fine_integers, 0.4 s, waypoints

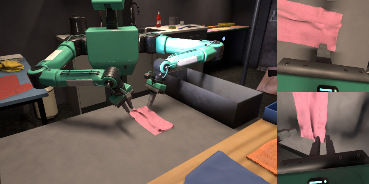R 537 70 57, -28 35 -89, 55 -70 -45, 16. L 471 184 43, 18 -33 -93, -88 -47 0, 0. Base. Camera 1437 32 534, -91 9 -40, 10 99 -2
53723,6993,5749,-25454,-8835,2090,1588,47082,18398,4348,24927,-14965,4853,0,0,0,0

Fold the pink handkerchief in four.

54602,7192,5975,-25091,-11535,2147,7957,48247,19102,4822,24921,-14943,4936,6195,-1,4,3
